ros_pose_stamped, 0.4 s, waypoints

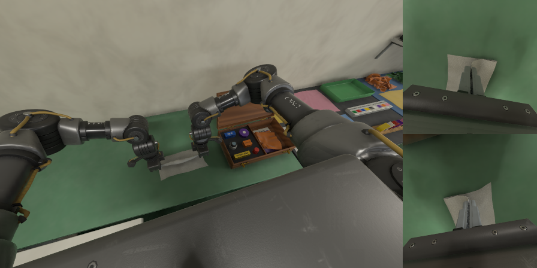R 425 -113 54, 0 0 -100, -100 1 0, 2. L 423 111 54, 0 0 -100, 100 -1 0, 2. Base. Camera 119 -21 709, 54 -17 -83, -29 -96 0
right_pose: {position: {x: 0.4252, y: -0.1127, z: 0.0541}, orientation: {x: 0.704, y: -0.710, z: 0.000, w: 0.000}}
right_gripper: {position: 0.0021}
left_pose: {position: {x: 0.4229, y: 0.1108, z: 0.0536}, orientation: {x: -0.710, y: -0.704, z: -0.001, w: 0.002}}
left_gripper: {position: 0.0020}
base: {forward: 0.0000, left: 0.0000, turn_left: 0.000}

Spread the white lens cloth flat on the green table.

right_pose: {position: {x: 0.4118, y: -0.1125, z: 0.0270}, orientation: {x: 0.704, y: -0.710, z: 0.000, w: 0.000}}
right_gripper: {position: 0.0000}
left_pose: {position: {x: 0.4097, y: 0.1099, z: 0.0268}, orientation: {x: -0.710, y: -0.704, z: 0.000, w: 0.001}}
left_gripper: {position: 0.0000}
